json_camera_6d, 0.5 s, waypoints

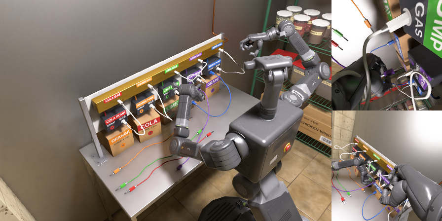R 426 -303 1327, -40 77 50, -88 -47 0, 18, tips 17 24 106, 17 70 107, 6 44 74, -10 40 66, -21 39 60. L 216 -133 1524, 58 -52 62, -2 -78 -63, 4, tips 18 -33 106, 18 -59 108, 7 -45 63, -11 -43 56, -22 -42 51. Base. Camera 1103, -6 -76 -64
{"right": {"position": [0.426, -0.303, 1.327], "rotation": [-0.236, 0.439, -0.867, -0.884, -0.468, 0.003], "gripper": 0.018, "thumb": [0.017, 0.024, 0.106], "index": [0.017, 0.070, 0.107], "middle": [0.006, 0.044, 0.074], "ring": [-0.010, 0.040, 0.066], "little": [-0.021, 0.039, 0.060]}, "left": {"position": [0.216, -0.133, 1.524], "rotation": [-0.812, -0.358, 0.461, -0.016, -0.776, -0.631], "gripper": 0.004, "thumb": [0.018, -0.033, 0.106], "index": [0.018, -0.059, 0.108], "middle": [0.007, -0.045, 0.063], "ring": [-0.011, -0.043, 0.056], "little": [-0.022, -0.042, 0.051]}, "base": [0.000, 0.000, 0.000]}

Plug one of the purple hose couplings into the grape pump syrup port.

{"right": {"position": [0.426, -0.303, 1.327], "rotation": [-0.236, 0.439, -0.867, -0.884, -0.468, 0.003], "gripper": 0.018, "thumb": [0.017, 0.023, 0.106], "index": [0.017, 0.070, 0.107], "middle": [0.007, 0.044, 0.074], "ring": [-0.010, 0.040, 0.066], "little": [-0.021, 0.039, 0.060]}, "left": {"position": [0.202, -0.145, 1.538], "rotation": [-0.808, -0.316, 0.497, -0.055, -0.800, -0.597], "gripper": 0.000, "thumb": [0.018, -0.039, 0.102], "index": [0.019, -0.052, 0.105], "middle": [0.007, -0.044, 0.063], "ring": [-0.011, -0.044, 0.056], "little": [-0.022, -0.042, 0.051]}, "base": [0.000, 0.000, 0.000]}
